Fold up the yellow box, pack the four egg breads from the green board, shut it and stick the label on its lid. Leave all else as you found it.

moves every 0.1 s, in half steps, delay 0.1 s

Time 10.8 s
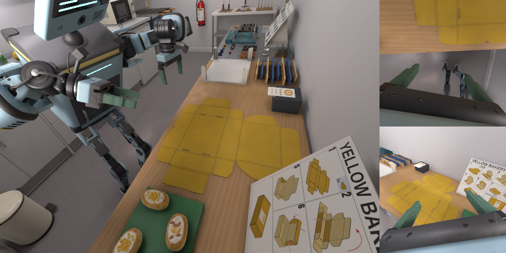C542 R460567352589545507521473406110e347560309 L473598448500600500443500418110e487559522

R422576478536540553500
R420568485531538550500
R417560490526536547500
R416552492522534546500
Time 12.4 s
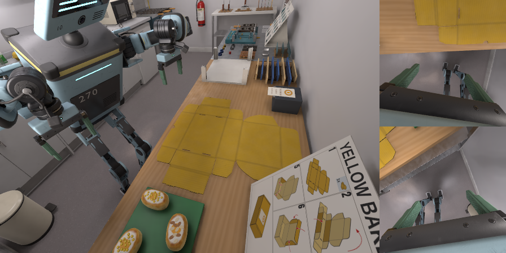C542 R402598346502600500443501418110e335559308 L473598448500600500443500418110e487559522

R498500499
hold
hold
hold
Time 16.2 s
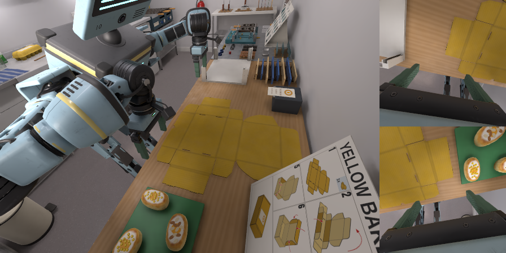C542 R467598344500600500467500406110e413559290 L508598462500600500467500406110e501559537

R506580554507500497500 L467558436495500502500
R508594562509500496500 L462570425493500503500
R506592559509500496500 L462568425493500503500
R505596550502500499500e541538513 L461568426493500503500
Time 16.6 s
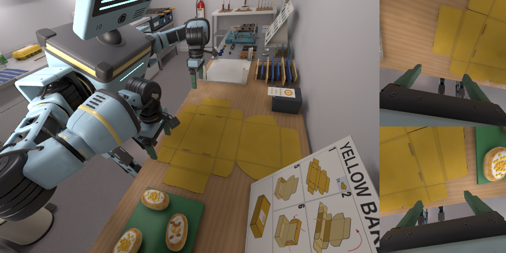C542 R468614354502600505467506406100e418565291 L502610448498600496467496406100e507563529

R503594536494500501500e545534517 L462568429492500501500e527530438
R502570519 L471576443499500498500e524530435
R501544506 L480578459505500498500e519534439
R500530500 L488562477505500498500
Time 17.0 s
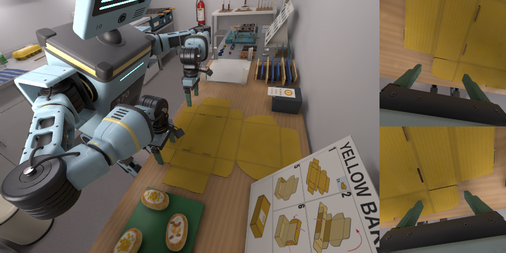C542 R469632361501600503467504406100e426573294 L494627435498600495467495406100e513570515

R498524501 L497540493502500499500
R500516500 L500530500
L501526502
L502516499
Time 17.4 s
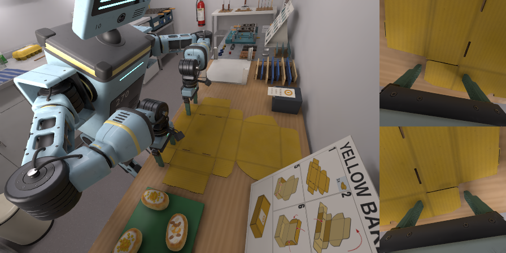C542 R469634361502600503467503406100e426575294 L493635433499600497467497406100e515576509

hold
hold
R503510512 L496510491
R505506522 L492504482
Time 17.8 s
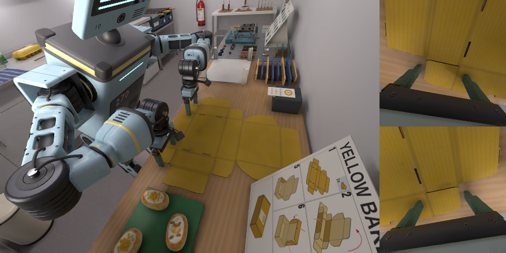C542 R469634361502600503467503406100e426575294 L493635433499600498467498405099e515576508

R505506522 L490504478
R505504515 L494502485
R502500514495500502500 L496498495502498499500
R504494518489500505500 L496492500507498497500
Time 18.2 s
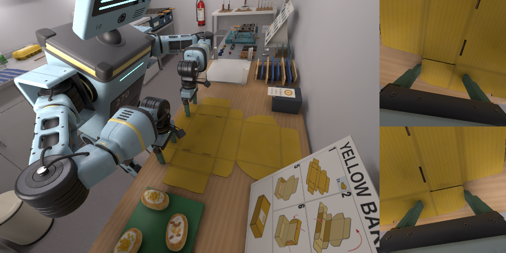C542 R469634364501600502467502406101e429575295 L492635431499600498467498406101e516576506

R503492523485500506500 L496488502513500494500
R504490524483500505500 L496486502517500495500
R505488526479500507500 L496486500521500493500
R506488528479500507500 L496486500521500493500e504476446
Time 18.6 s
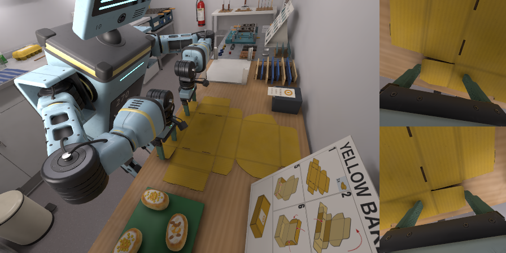C542 R469632366496599488467487407102e439573301 L492632433504599512468513406101e517573500

R507488530479500507500e563478553 L495486498521500493500e504474450
R506490528485500506500e551470545 L495488498515500494500e500472461
R500504509514498496500e485490487 L500502509486500504500e497490538
R493518490544498485500 L504516520456500515500e488518617
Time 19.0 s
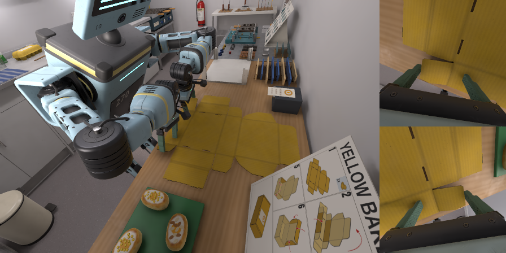C542 R470629370491596474468472410102e452568311 L492630434509596526469527409101e517567490

R494520487557500479500 L505518515443500521500
R497512493555500480500 L503512507445500520500
R502496504543500483500 L501496497456500515500
R505482511534500487495 L497480488467500510495
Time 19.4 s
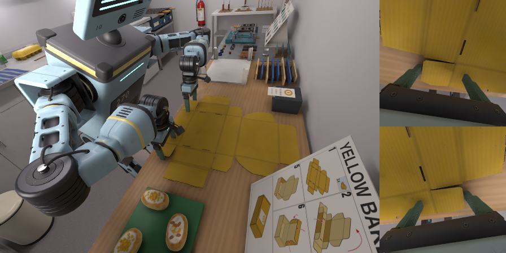C542 R469632368504599512467513406100e430574295 L492633437495599487468486406100e513574517

R506466513530500489500 L496466486469500509500
R505454515534500487488 L494454485466502513489
R507454521534500487500 L492454482468502512500
R509462526530500489487 L491460474472500510486
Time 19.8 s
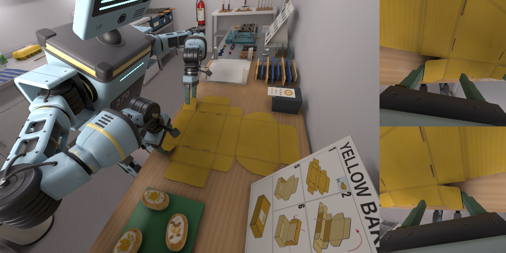C542 R470624370513593534469537412085e416574290 L492624435488593465470463412086e506574530

R512464527521500493500e493492499 L489464470479500507500
R512470536514500496488e518488505 L487468464486500504488
R516482546 L485482456493500503500
R520498550502500499491 L484498448496500502490e528498449
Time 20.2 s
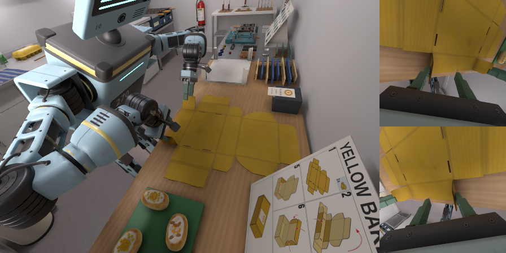C542 R472617376517587546471549418060e415573289 L490618429484587454472451418060e506574531

R522516554 L482518444
R522534554 L482534445500500500500
R516548546 L484548453
R511554535 L487554464
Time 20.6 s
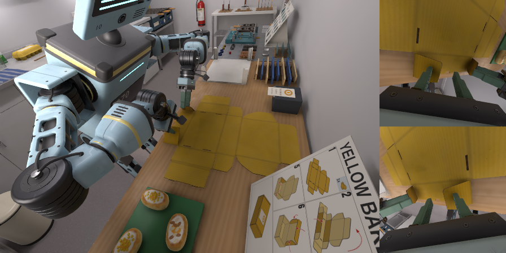C542 R476621389517587547471550418051e428576295 L485622416484587453472450418050e512576519

R507542521 L492542482
R504520509 L497518493
R501480502e505482502 L499478498
R503444501500500500540 L501442497500500500540
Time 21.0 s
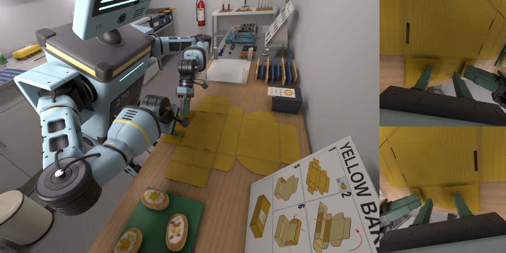C542 R478627392517587546471549418051e433580298 L484628412484587453472450418050e513581513

R511420495500500500540 L512418497499500498540e505448496
R524420485499500498540 L527420497501500497540e504446498
R555450465494500496534 L565452493503498492535e501466497
R584484448489502494500 L599486487506498489500e502484490
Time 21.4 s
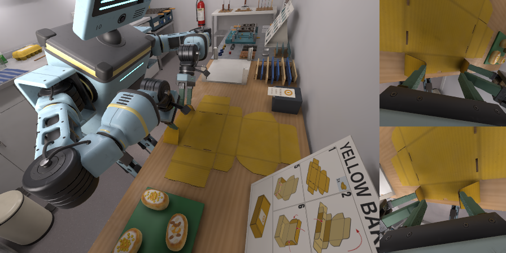C542 R482612390518587546472549417088e434572298 L488612411486587453471451418087e514572512

R601502440486502493500 L617502483507498486500
R603508437483502492500 L619504483507498486500
R601504436483502492500 L618502485506498484500
R601504436485502491500e529490520 L618504485506498484500e507492471
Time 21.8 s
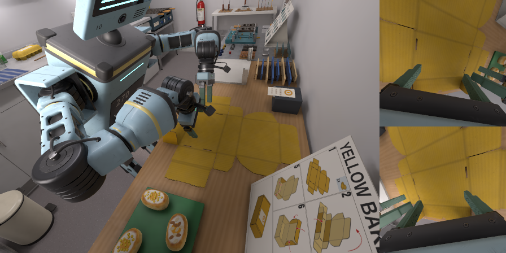C542 R503612377523591536473541413100e438570300 L513612408495590458468458415100e515570509

R601504436485502491500e532488523 L618504485506498484500e506490469
R600504434483502492500e535494526 L620504484508498483500e506492458
R603504435483502492500e538496531 L620506484508498483500e506494454
R603504435485502491500e542496536 L620506484506498484500e505496447
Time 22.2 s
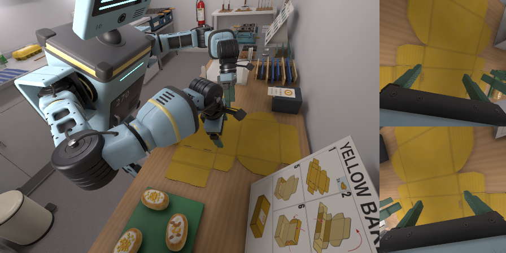C542 R525612364528593525474533409100e445568305 L539613405506593463464467413100e516568502

R601506436485502491500e545496542 L619504487506498484500e504498446
R594508437483502492500e544498546 L613508489508498483500e504498439
R568524437479504496500e537502540 L593526503514496483500e501502447
R540548441475508502500e527506532 L567548519521492484500e498508460
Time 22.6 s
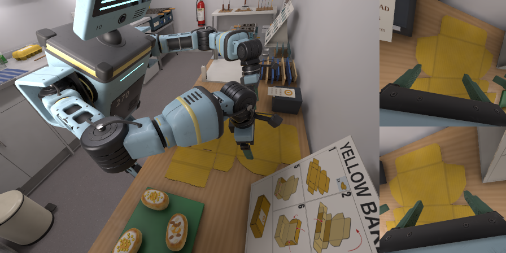C542 R546614350533593515474524406100e455568314 L564615403516593468462476411100e518568489

R516576458472508506500 L540576522525490487500e498518466
R504590474473508508500 L519592518524492490500e499528468
R499574487482506504500 L507576510516496493500e497528479
R500542496 L502544504e500518489
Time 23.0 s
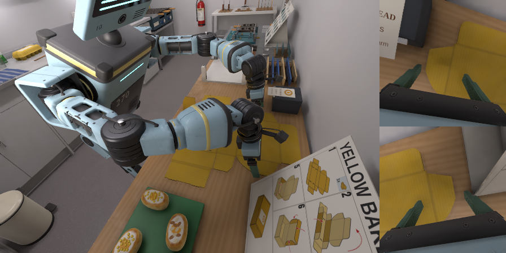C542 R550630342528596495468505405100e460571321 L572631407525596486466495406100e517571481

R498520501 L500520500
R498508501
hold
hold
R513506519499498503500 L503504488
